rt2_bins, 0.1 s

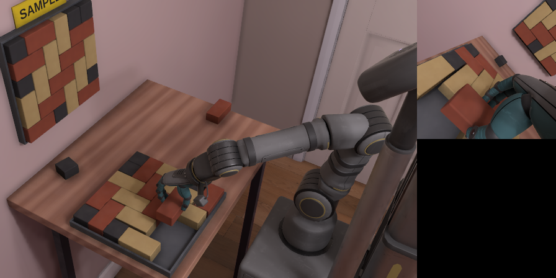R 344 236 89, 1 0 -100, 100 0 1, 38, tips 13 13 105, 18 64 105, 4 64 105. Base. Camera -24 886 940, 31 -69 -66, -88 -47 7

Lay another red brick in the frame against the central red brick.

0 126 132 125 128 128 128 181 128 128 128 128 128 128 128 128 128 128 128 128
